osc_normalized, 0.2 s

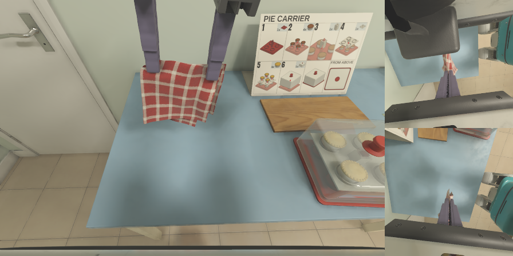R 434 -40 1110, 0 9 -100, -100 -2 0, 3. L 433 74 1128, 0 8 -100, -100 -2 0, 2. Base. Head 0 52. Camera 145 0 1297, 62 0 -79, 0 -100 0

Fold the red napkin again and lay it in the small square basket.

[0.006, -0.010, 0.047, -0.095, 0.002, 0.000, 0.92, 0.003, -0.007, 0.005, -0.079, -0.005, 0.006, 1.00, 0.000, 0.000, 0.000, 0.000, 0.000]
